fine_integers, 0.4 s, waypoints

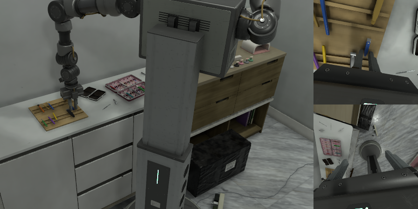R 456 15 1273, 0 0 -100, 0 -100 0, 110. L 64 603 793, 0 0 -100, 84 -54 0, 17. Base. Camera -1187 -377 1828, 78 31 -54, 41 -91 6
45646,1455,127292,31411,0,-2,11000,6410,60341,79260,27527,15108,-9,1700,0,0,0

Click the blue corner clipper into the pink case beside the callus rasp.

45643,1444,127255,31410,-3,-11,11000,6272,60377,79244,27539,15117,-37,0,-6,4,3
